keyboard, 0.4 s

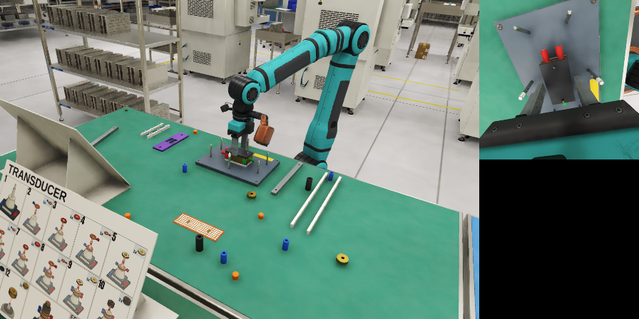R 33 593 1094, -1 100 1, 49 0 87, 57. Camera 1460, 3 50 86, 100 -6 0

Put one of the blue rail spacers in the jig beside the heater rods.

> a56 r48 s20 e5
